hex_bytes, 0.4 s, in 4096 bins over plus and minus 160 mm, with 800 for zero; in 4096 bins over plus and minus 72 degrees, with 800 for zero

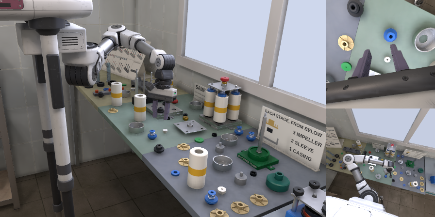R 7 478 1139, -5 99 -12, -90 1 44, 41. Base. Camera 588, 1 36 93, 100 -4 0

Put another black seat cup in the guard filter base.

B866309547DD7789909FF800800800
